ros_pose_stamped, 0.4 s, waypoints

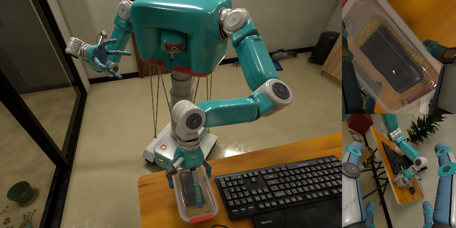R 366 -72 247, -11 99 -7, 99 11 7, 126, tips 0 -73 123, 72 0 123, 0 72 123, -72 0 123. L 560 356 45, 26 19 -95, 71 -71 6, 90, tips 0 52 123, 91 0 113, 0 -51 123, -91 0 113. Camera 804 476 565, -60 -43 -67, -54 84 -4
right_pose: {position: {x: 0.3659, y: -0.0725, z: 0.2470}, orientation: {x: -0.468, y: -0.561, z: -0.474, w: 0.492}}
right_gripper: {position: 0.1261}
right_thumb: {thumb_x: 0.0000, thumb_y: -0.0725, thumb_z: 0.1232}
right_index: {index_x: 0.0724, index_y: 0.0000, index_z: 0.1233}
right_middle: {middle_x: 0.0000, middle_y: 0.0724, middle_z: 0.1233}
right_ring: {ring_x: -0.0724, ring_y: 0.0000, ring_z: 0.1233}
left_pose: {position: {x: 0.5604, y: 0.3559, z: 0.0447}, orientation: {x: -0.909, y: -0.382, z: -0.161, w: 0.037}}
left_gripper: {position: 0.0897}
left_thumb: {thumb_x: 0.0000, thumb_y: 0.0524, thumb_z: 0.1231}
left_index: {index_x: 0.0906, index_y: 0.0000, index_z: 0.1132}
left_middle: {middle_x: 0.0000, middle_y: -0.0507, middle_z: 0.1227}
left_ring: {ring_x: -0.0906, ring_y: 0.0000, ring_z: 0.1132}

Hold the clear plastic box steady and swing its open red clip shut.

right_pose: {position: {x: 0.3717, y: -0.0738, z: 0.2381}, orientation: {x: -0.489, y: -0.543, z: -0.457, w: 0.508}}
left_pose: {position: {x: 0.5438, y: 0.3329, z: 0.0873}, orientation: {x: -0.932, y: -0.325, z: -0.162, w: 0.026}}
left_gripper: {position: 0.0747}
left_thumb: {thumb_x: 0.0000, thumb_y: 0.0231, thumb_z: 0.1183}
left_index: {index_x: 0.0841, index_y: 0.0000, index_z: 0.1177}
left_middle: {middle_x: 0.0000, middle_y: -0.0047, middle_z: 0.1085}
left_ring: {ring_x: -0.0840, ring_y: 0.0000, ring_z: 0.1177}
